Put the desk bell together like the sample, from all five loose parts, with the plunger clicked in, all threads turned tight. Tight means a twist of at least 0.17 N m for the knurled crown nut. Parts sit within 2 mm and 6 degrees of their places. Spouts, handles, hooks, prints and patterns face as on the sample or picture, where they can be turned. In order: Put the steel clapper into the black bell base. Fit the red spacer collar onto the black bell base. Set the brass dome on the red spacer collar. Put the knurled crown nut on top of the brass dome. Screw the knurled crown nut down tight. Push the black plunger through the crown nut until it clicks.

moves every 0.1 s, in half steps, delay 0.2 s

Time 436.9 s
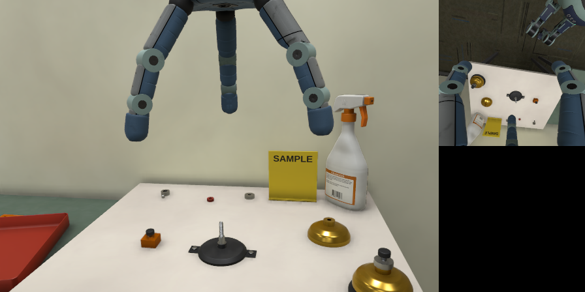C514 R501511325500600499415500553142t500418647i571541647m429541647e426433285

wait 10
B505499500
B518497500
B534494500
B545491500
B548491500
B542492501
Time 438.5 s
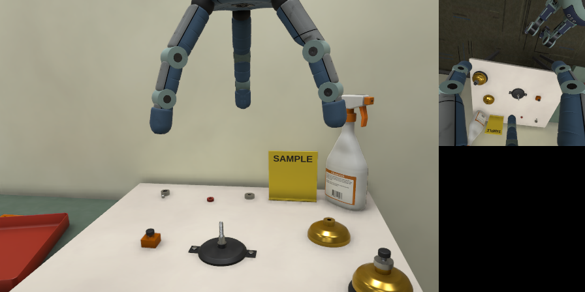C514 R510511334500600499415500553142t500418647i571541647m429541647e435433294

B529495501
B512498500
hold
B498500500
B501499500
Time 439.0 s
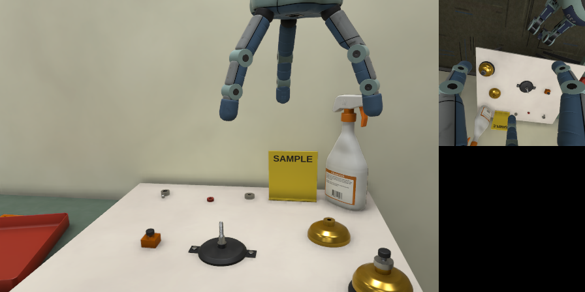C514 R519511344499600499415500553142t500418647i571541647m429541647e444433304

B503499500
B505499500
B505499500
B506499500
B507499500
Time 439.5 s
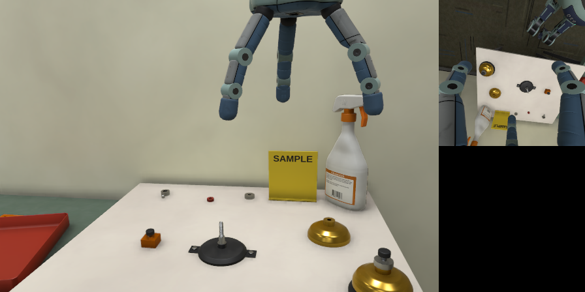C514 R520511345500600499415500553142t500418647i571541647m429541647e445433305

B508499500
B508499500
B508498500
B509498500
B510498500
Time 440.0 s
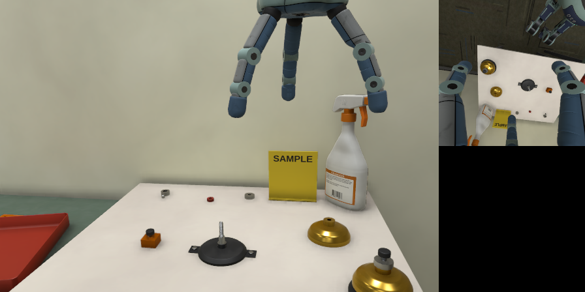C514 R523511348500600499415500553142t500418647i571541647m429541647e448433308

B510498500
B510498500
B510498500
B511498500
B511498500
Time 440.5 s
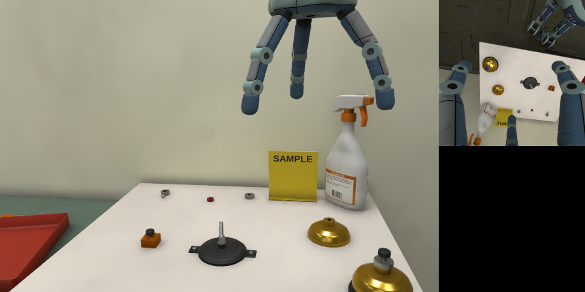C514 R527511352500600499415500553142t500418647i571541647m429541647e451433312

B511498500
B510498500
B510498500
B510498500
B510498500
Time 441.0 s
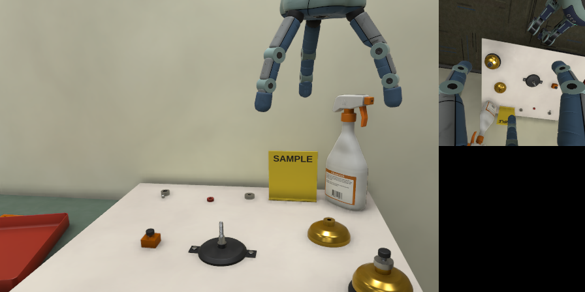C514 R530511356500600499415500553142t500418647i571541647m429541647e455433316

B509499500
B509499500
B508498500
B508498500
B507499501
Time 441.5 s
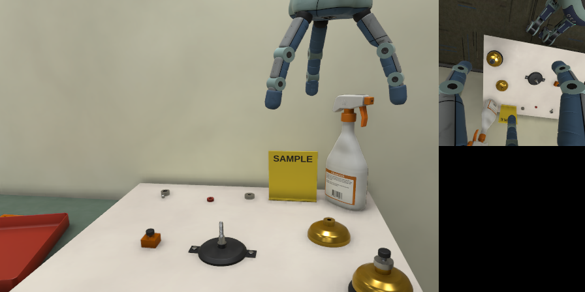C514 R534511360500600499415500553142t500418647i571541647m429541647e459433320

B506499501
B506499500
B505499499
B504499500
hold
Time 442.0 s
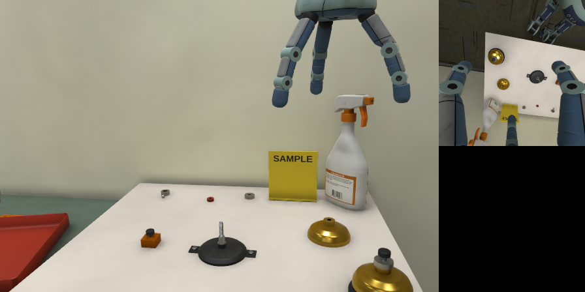C514 R536511363500600499415500553142t500418647i571541647m429541647e461433323

B502500500
hold
hold
hold
hold
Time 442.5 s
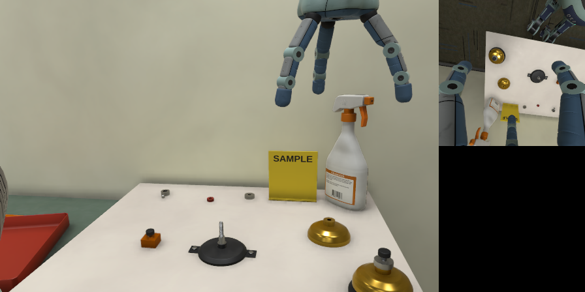C514 R537511363500600499415500553142t500418647i571541647m429541647e462433323

hold
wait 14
R496504506t500511500i491495500m509495500
R488510516502502500500t500512500i490494500m510494500
R478518530t500511500i491495500m509495500
R470524542500502500500t500507499i491495499m509495499
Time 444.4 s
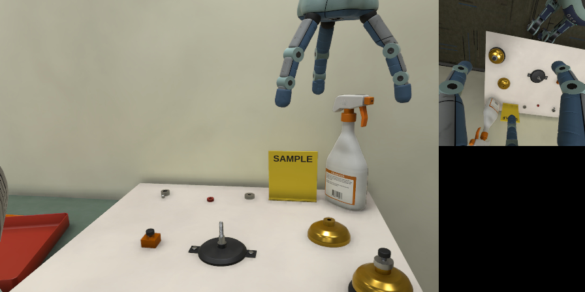C514 R536512364500600499415500553136t500424647i566538647m434538647e461433323

R462532556500502500500t500506500i491495500m509495500
R454538566500504500500t500505500i491495500m509495500
R450540570t500506500i490494500m510494500
R450542570502502500500t500507500i490494500m510494500
R450542570502502500500t500508500i490494500m510494500
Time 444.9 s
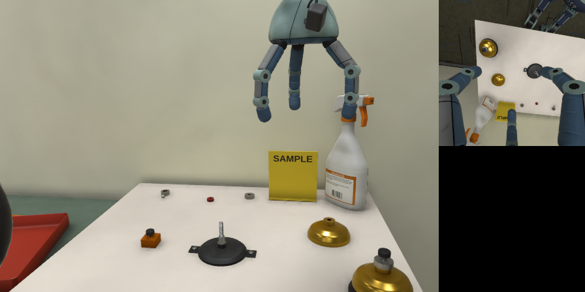C514 R526520378500600499417501555107t500436647i552530647m448530647e462434326

R450540570502504500500t500508500i490494498m510494498
R450542570t500508500i490494494m510494494
R450542570502502502500t500508500i490494491m510494491
R450542570502502502500t500508500i489494488m511494488
R450542570t500511494i490494491m510494491
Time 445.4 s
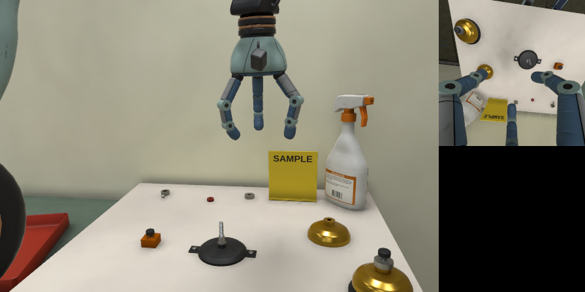C514 R513532397500600499418501557074t500448647i536521643m464520643e464437334

R450540570500504500500t500512491i491495495m509495495
R450540570t500512488i497499498m503499498
R450542570502502500500t500512491i496498500m504498500
R450542570502502502500t500509495i498499500m502499500
R450540570502504502500t500507498
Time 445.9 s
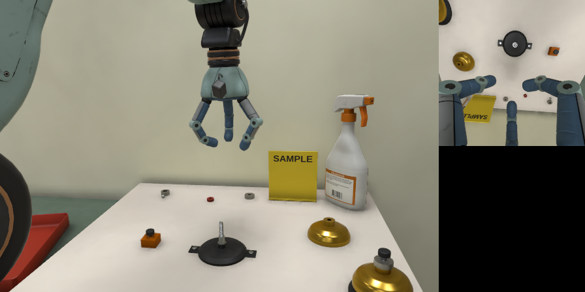C514 R499543416501600499420501559043t500466636i524514633m476514633e466443347

R450540570t500499502i496498498m504498498
R450542568502502500500t500503499i487492492m513492492
R450542568502502500500t500499499i501500500m499500500
R450542570502502500500t500503498i504502502m496502502
R450540570500502500500i507504504m493504504
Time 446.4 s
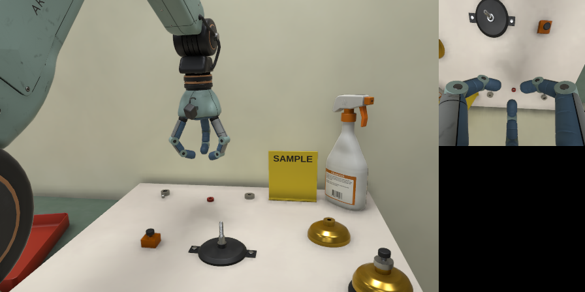C514 R486554435500600500421500561026t500473634i515509629m485509629e464453363

R450542570500504502500t500502500
R452542570
R452542570502502500500
R450542568502502500500
R450544568502504500500
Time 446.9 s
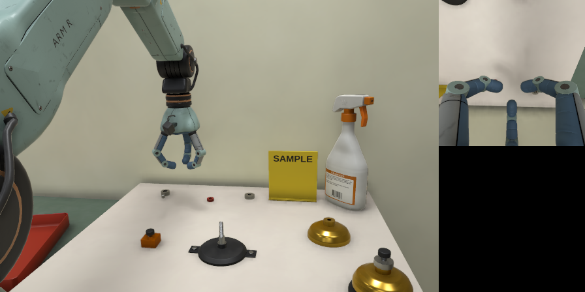C514 R472565455500600499423500563034t500475633i521512633m478512633e460468379

R454544564
R462542554502502500500
R470536544502502500500
R480524528502502500500
R488518516502502500500
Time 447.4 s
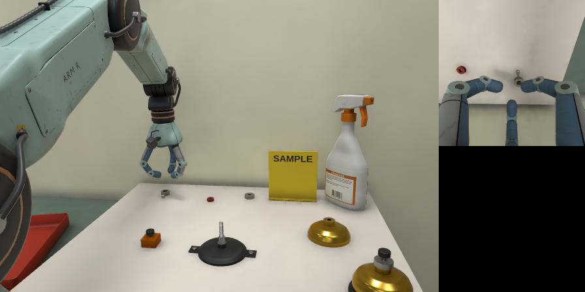C514 R461577471500600499424501565034t500475633i522512633m478512633e455487390

R494512508
R498508504500502500500
hold
hold
hold
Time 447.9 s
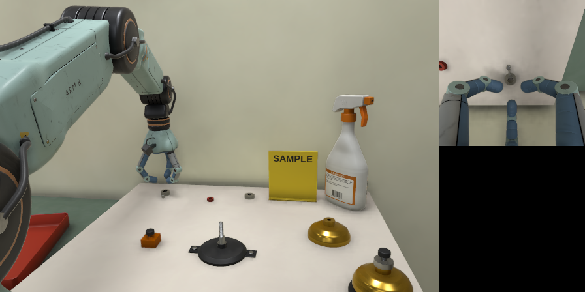C514 R458581475500600500426501567034t500475633i522512633m478512633e453491392

hold
hold
R502514498
R502526494
R502532494
R502532498t500501500
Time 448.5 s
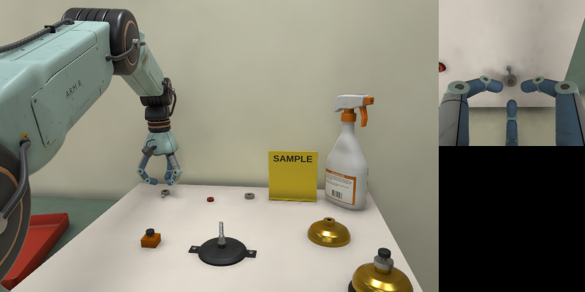C514 R458584474500600500426500567034t500475633i522512633m478512633e454491392

R500528500t500503499i497498498m503498498
R500520500t500505500i496498500m504498500
R500512500i496498500m504498500
Rt500503501i497498501m503498501
R500502500t500503500i496498500m504498500
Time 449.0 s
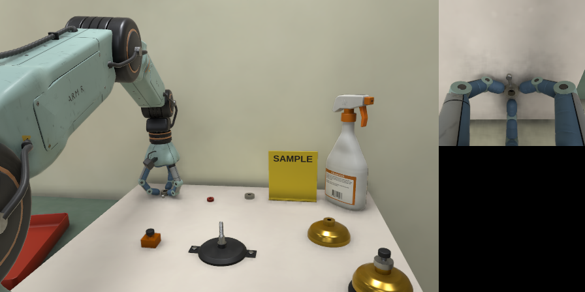C514 R458590474500600500426500567026t500479632i518511632m482511632e454494393

Rt500503500i496498500m504498500
Rt500499500i499500500m501500500
Rt500501498i496498497m504498497
R500498500t500504497i493496495m507496495
R500490500500492500500t500507496i491494494m509495494
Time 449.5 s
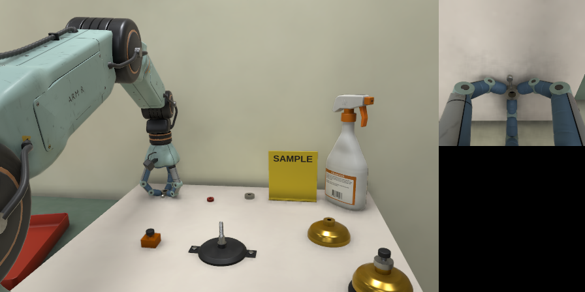C514 R458590474500600500426500567021t500481632i516509633m484509633e454494393

R504478494500484500500t500506497
R512468476500474500500i492496495
R524460454500466500500
R534460432500462500500
R542464418500464500500
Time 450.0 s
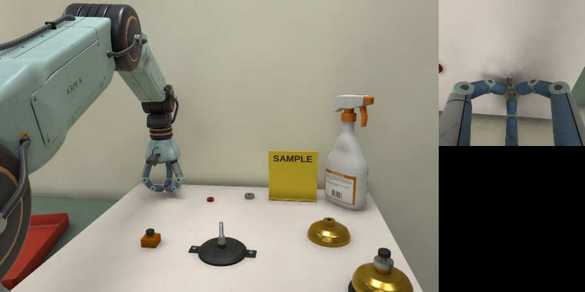C514 R461584469500600500415500552018t500482632i515508631m486508631e456485390

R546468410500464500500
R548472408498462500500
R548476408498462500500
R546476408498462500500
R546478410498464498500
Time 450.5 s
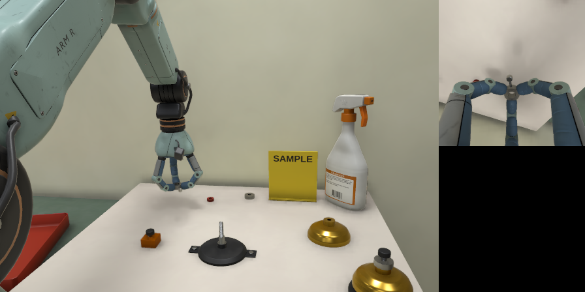C514 R473576445500600501402500519018t500482632i515508631m486508631e462463374

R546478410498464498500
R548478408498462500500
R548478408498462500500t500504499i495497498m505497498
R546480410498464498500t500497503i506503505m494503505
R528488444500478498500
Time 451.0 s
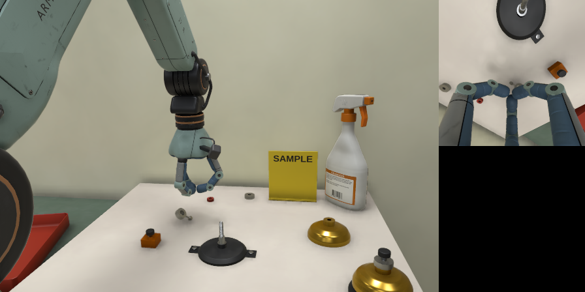C514 R486570420500600500401500484004t500488629i508505627m493504627e466449358

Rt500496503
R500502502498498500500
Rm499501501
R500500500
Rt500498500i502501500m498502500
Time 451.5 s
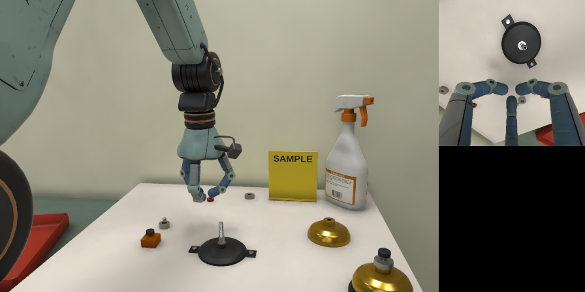C514 R489568413500600500403500474015t500484632i514508632m487507632e466446353

R494502504500494500500t500491500i508505500m492505500
R486508508500486500500
R470514516500478500500
R452522524500468500500
R438530532500464500500
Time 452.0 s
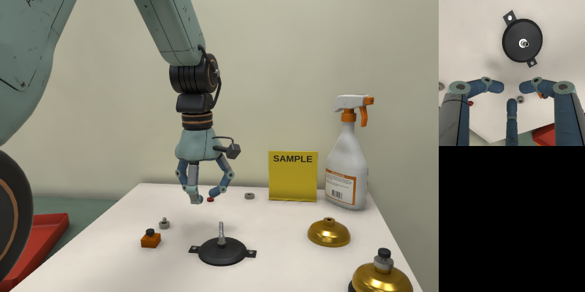C514 R486570414500600500406500465032t500476632i521512632m480512632e466447355

R428536538500464500500
R430536536500464500500
R442534530500464500500
R460530520502464500500
R476522512502464500500
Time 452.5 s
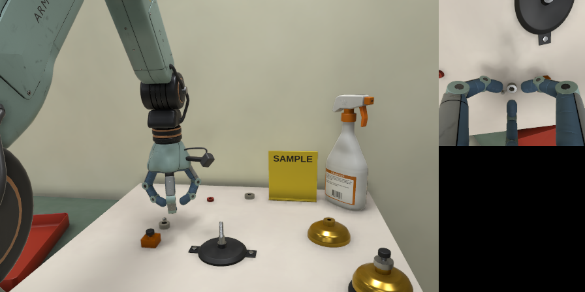C514 R469579423500600499424500435034t500475632i522513632m479512632e460453364

R488516506500468502500
R496510502500476502500
R500506500500486500500
hold
hold
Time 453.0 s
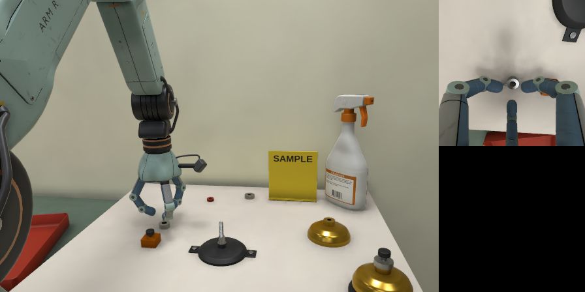C514 R465583425500600500443500418034t500475632i522513632m479512632e459455367

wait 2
R500510498
R500520496
R500524496
R500524498t500501500
R500520500t500504499i497498499m503498499
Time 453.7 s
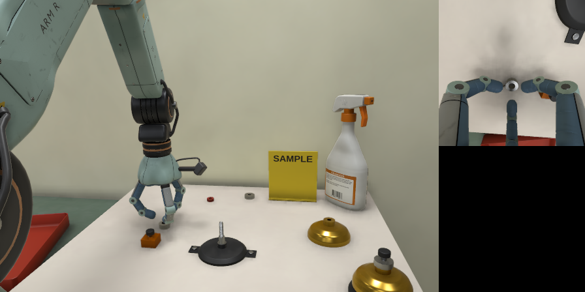C514 R465586425500600500443500418034t500475632i522513632m479512632e460457369

R500514502t500506500i497498500m504498500
R500508502i496498500m504498500
R500504500i497498501m504498501
Rt500502500i496498500m504498500
Rt500503500i496498500m504498500
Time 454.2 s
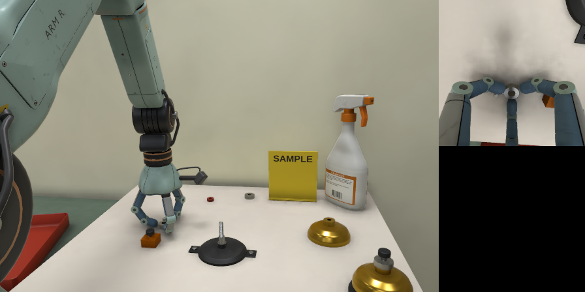C514 R465590425500600500443500418025t500481632i518511632m482510632e460459371

Rt500499500i499500500m501499500
Rt500501499i497498498m504498498
Rt500504497i493496495m507496495
R500496500t500506496i491495494m510495493
R500490500m508495494
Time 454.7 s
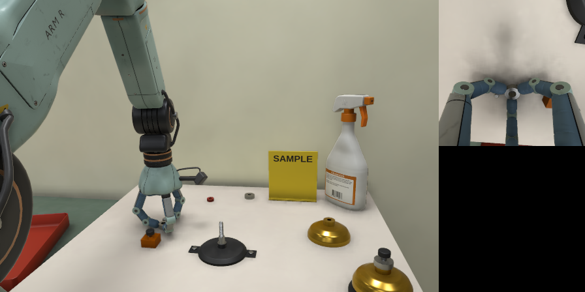C514 R465590425500600500443500418020t500481632i516509632m485509633e460459371

R502478498
R504468496
R512458490m508496495
R522452482500502500500
R532452472500516500500
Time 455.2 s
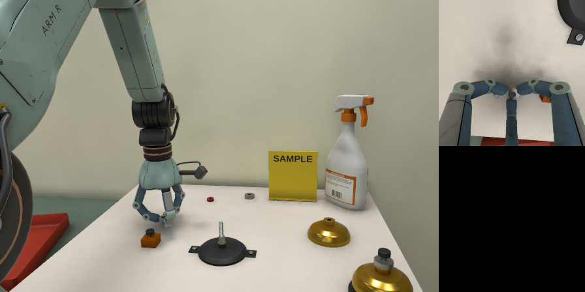C514 R466584424500600500443500418018t500483631i515509631m486508632e460455367

R542454464500532500500
R548462462500550500500
R550470460500566500500
R552476456498572500500
R554478456498572502500
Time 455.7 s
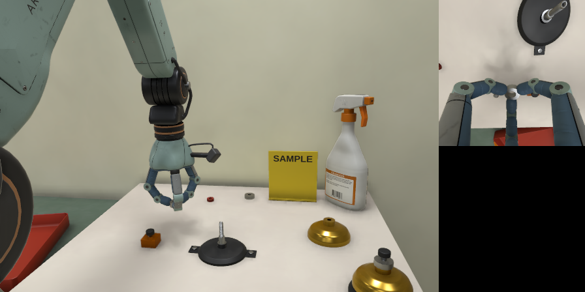C514 R476572415500600501422500438018t500483631i515509631m486508632e463447355

R554480456500572502500
R552482456500574500500
R546486460498572500500
R540490466498572500500
R532496476498572500500
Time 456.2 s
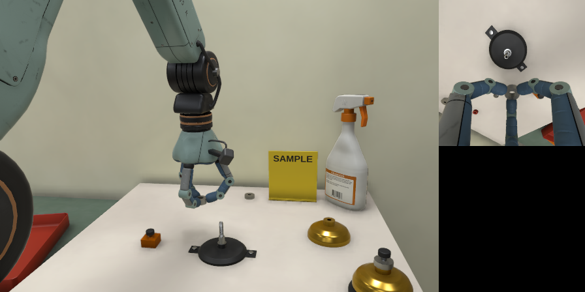C514 R490567403499600501400499502018t500483631i515509631m486508632e466442346

R522500482498574500500
R516504488500574500500
R510506492500570498500
R504506496498556500500
R500504500500542500500m509497495
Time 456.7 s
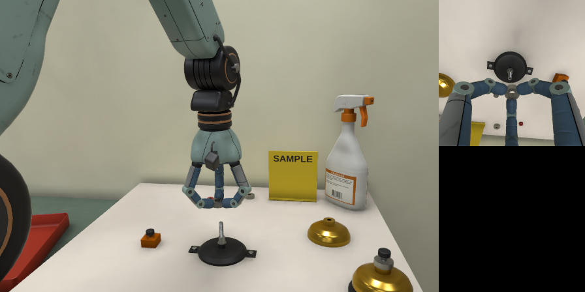C514 R497567398500600500424500565018t500483631i515509631m486508632e467442345

R500502500500524500500
R500500500
hold
hold
hold
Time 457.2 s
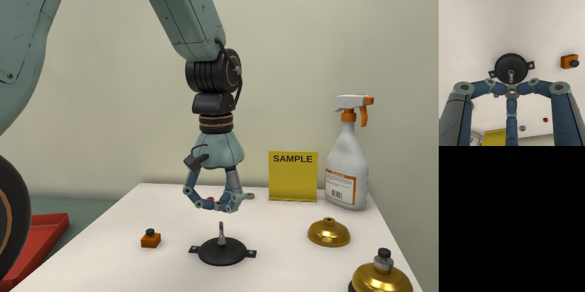C514 R497567398500600500443500582018t500483631i515509631m486508632e468442345

R502508498500492500500
R502518496500486500500
R502530496500488500500
R500538498
R500540500
R500538500
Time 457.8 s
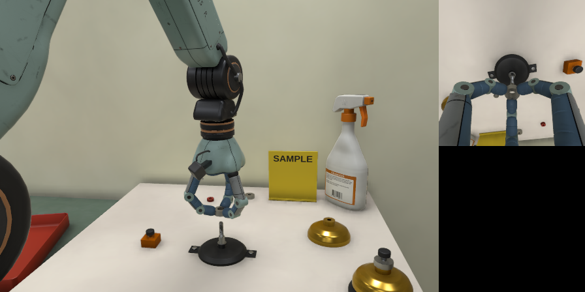C514 R498572397500600500437500578018t500483631i515509631m486508632e470444348

R500530500
R500520500
R500510500
hold
hold
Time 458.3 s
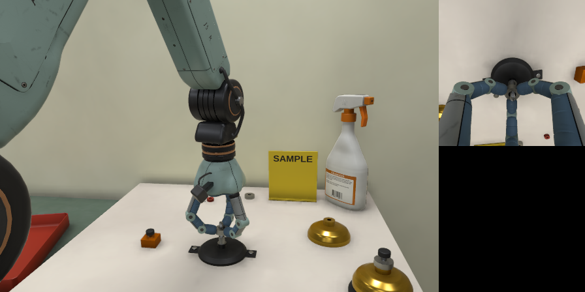C514 R498580397500600500437500578018t500483631i515509631m486508632e472448352

hold
R500502500
R500506500
R498510500
R498510500
R500510500
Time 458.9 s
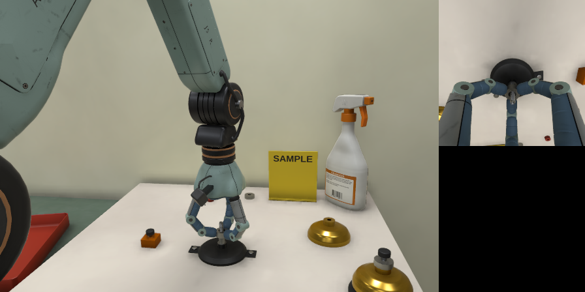C514 R498582397500600500437500578018t500483631i515509631m486508632e473448353

R500510500
R500510500
R500510500
R500508500
hold
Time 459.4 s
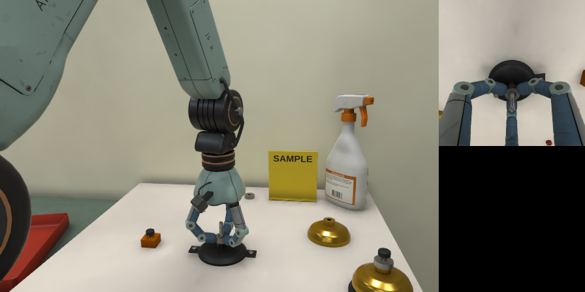C514 R497584397500600500437500578018t500483631i515509631m486508632e473450355

hold
Rt500503498i493497496m507498496
R500496500t500501500i498499499m502499499
R500486500t500499500i501500500m499500500
R500474500t500497500i503502500m497502500
R500454500t500495500i504502500m496503500
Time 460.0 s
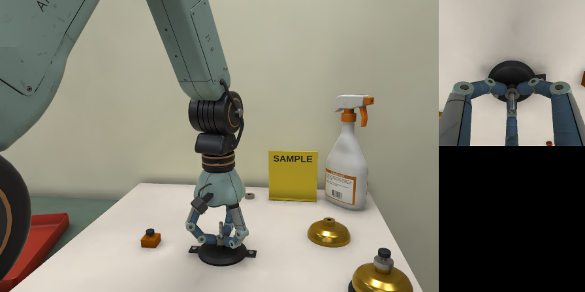C514 R497584397500600500437500578019t500482632i516509632m485508632e473449354

R500438504t500494500i505503500m494504500
R498442522t500496501i503502501
R494458544t500501501i500500501m499500501
R492482574t500502501
R488500594
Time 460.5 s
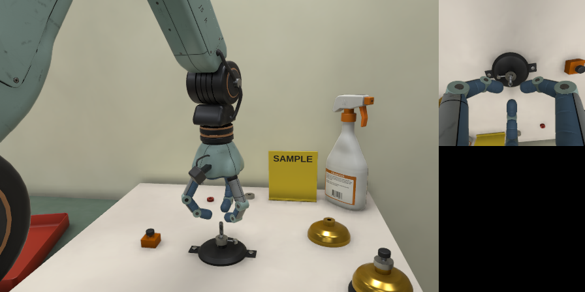C514 R497570402500600500437500578032t500476632i521512632m479512632e469445349

R486510606m501500500
R486516606
R488522604
R488524604
R486528606
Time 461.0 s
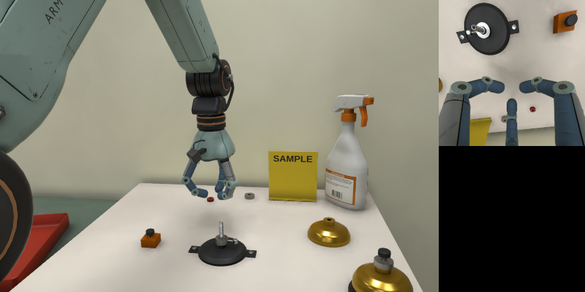C514 R494573429500600499437501578028t500478633i519511633m481511633e470456365

R488530604
R488528594
R490528580
R492524558
R496518534
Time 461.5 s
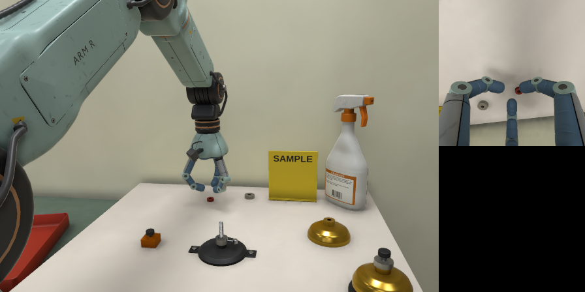C514 R491581455500600499437501578028t500478633i519511633m481511633e470477382

R498512516
R500508506
R500506502
hold
hold
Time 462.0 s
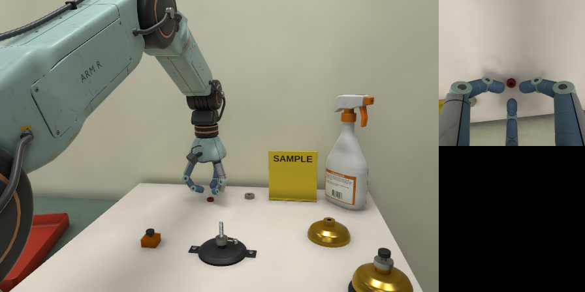C514 R490584460500600499437501578028t500478633i519511633m481511633e470482385

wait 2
R500508500
R500518500
R502524500
R502524500i499500500
R500520498t500502499i497498498m503498498
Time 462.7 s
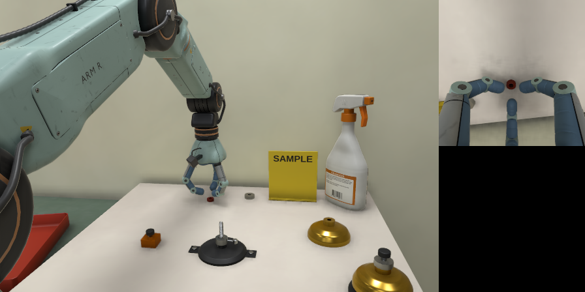C514 R490586460500600500437500578028t500478633i519511633m481511633e470484386

R500512498t500504500i496498500m504497500
R500506500t500505500i496498500
R500504500i497498501m504498501
Rt500504500i496498500m504498500
R500502500t500504500i496498500m504498500
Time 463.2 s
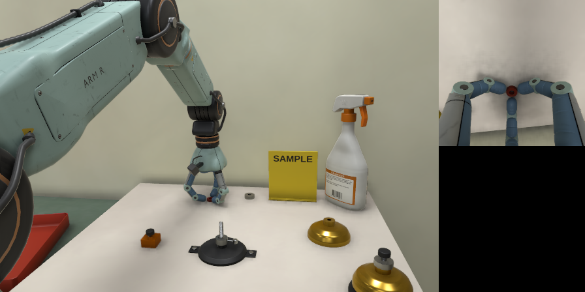C514 R490590460500600500437500578020t500482633i516509632m484509633e470485387

Ri497498500
Rt500500499i498499498m503499498
R500500500t500502498i495497496m505497496
R500492500t500504496i493496494m508496494
R500480494m507496495
